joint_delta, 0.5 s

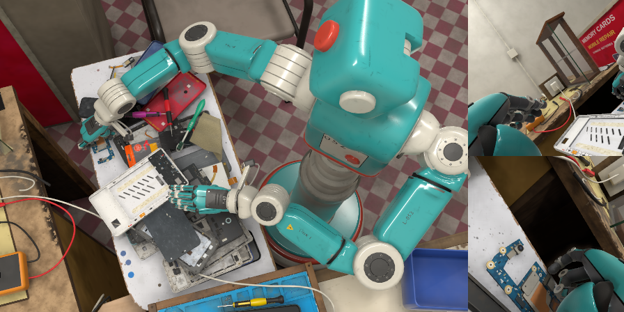R joints -16 62 28 79 56 -49 14, 286 -485 2, 0 0 -100, 83 -56 0, 28, tips 10 5 73, 10 57 73, 4 30 46, -7 27 41, -15 27 37. L joints 76 3 -84 100 21 -34 68, 305 -214 143, 3 -65 -76, -53 63 -57, 63, tips 10 8 81, 14 -70 82, 2 -70 83, -8 -70 80, -18 -67 69. Torso joints 232. Camera 494 -10 1019, -31 -18 -93, -51 86 0

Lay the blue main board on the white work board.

R480508535523504473506504t500497500i500503500m500499502r500500503l501499503 L500500500500500500500499t500500500i501500500m500500500r500500500l499498499
